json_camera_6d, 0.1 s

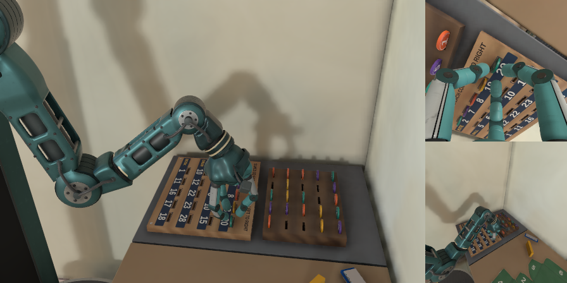R 38 151 908, 6 87 49, -98 -3 18, 21, tips 0 -20 152, 16 9 151, -16 9 152. Base. Camera 628, -4 -87 -49
{"arm": {"position": [0.038, 0.151, 0.908], "rotation": [-0.169, 0.488, -0.856, -0.984, -0.029, 0.177], "gripper": 0.021, "thumb": [0.000, -0.020, 0.152], "index": [0.016, 0.009, 0.151], "middle": [-0.016, 0.009, 0.152]}, "base": [0.000, 0.000, 0.000]}

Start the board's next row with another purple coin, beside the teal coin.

{"arm": {"position": [0.056, 0.127, 0.909], "rotation": [-0.169, 0.495, -0.852, -0.983, -0.020, 0.183], "gripper": 0.023, "thumb": [0.000, -0.021, 0.152], "index": [0.017, 0.010, 0.151], "middle": [-0.016, 0.010, 0.152]}, "base": [0.000, 0.000, 0.000]}
